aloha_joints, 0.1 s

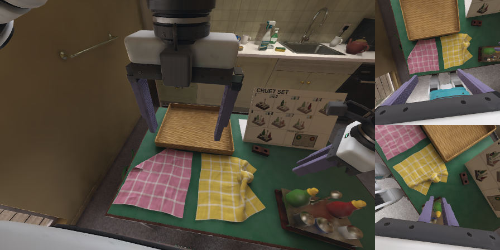R joints 108 78 -103 125 97 -83 -3, 378 -305 228, 10 12 -99, 76 -65 0, 26. L joints 117 22 -79 107 121 -101 90, 326 48 397, 0 0 -100, 0 -100 0, 128. Torso joints 383. Base. Head 9 46. Camera 150 13 594, 69 11 -72, 16 -99 0
[2.048, 0.388, -1.385, 1.866, 2.111, -1.769, 1.576, 1.00, 1.890, 1.355, -1.792, 2.176, 1.687, -1.452, -0.051, 0.20, 0.383, 0.000, 0.000, 0.000, 0.161, 0.798]

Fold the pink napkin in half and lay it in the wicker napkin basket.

[2.033, 0.402, -1.388, 1.881, 2.097, -1.764, 1.555, 0.69, 1.880, 1.338, -1.793, 2.180, 1.683, -1.441, -0.048, 0.29, 0.383, 0.000, 0.000, 0.000, 0.162, 0.798]
